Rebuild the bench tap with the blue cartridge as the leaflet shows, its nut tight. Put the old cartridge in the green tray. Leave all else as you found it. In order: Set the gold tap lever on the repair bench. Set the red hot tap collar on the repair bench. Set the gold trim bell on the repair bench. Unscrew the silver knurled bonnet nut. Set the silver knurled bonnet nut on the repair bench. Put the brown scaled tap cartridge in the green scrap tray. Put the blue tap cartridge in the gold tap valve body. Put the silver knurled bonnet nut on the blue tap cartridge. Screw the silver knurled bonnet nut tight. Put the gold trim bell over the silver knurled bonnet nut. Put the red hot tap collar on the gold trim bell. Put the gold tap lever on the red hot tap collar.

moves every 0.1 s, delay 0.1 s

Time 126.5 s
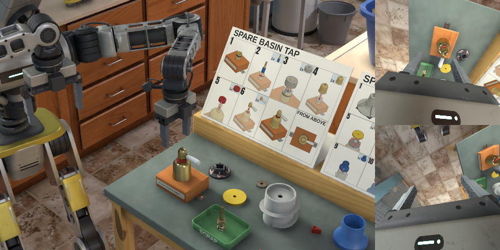C533 R423680537500600500582500558110e359639505 L492717565500600500567500574070e501670639

L478485477
L484491483
L490495489
L494498493
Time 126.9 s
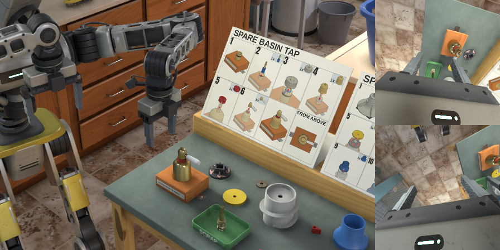C533 R423680537500600500582500558110e359639505 L483710556500600500567500574070e501664626

L497499496
hold
hold
hold
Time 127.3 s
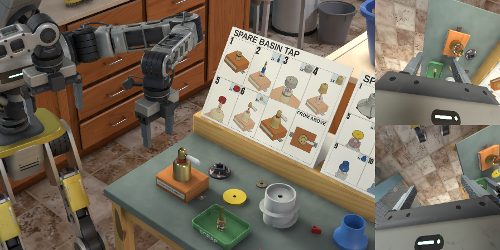C533 R423680537500600500582500558110e359639505 L482710555500600500567500574070e500663624

hold
hold
hold
hold
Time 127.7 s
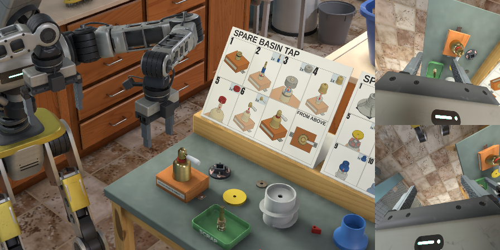C533 R423680537500600500582500558110e359639505 L482710555500600500567500574070e500663624

hold
hold
hold
hold
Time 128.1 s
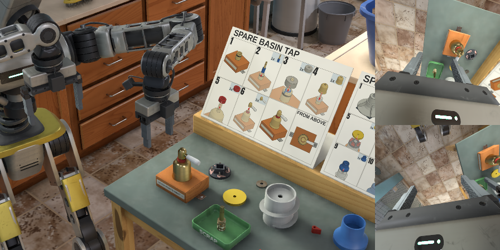C533 R423680537500600500582500558110e359639505 L482710555500600500567500574070e500663624

done
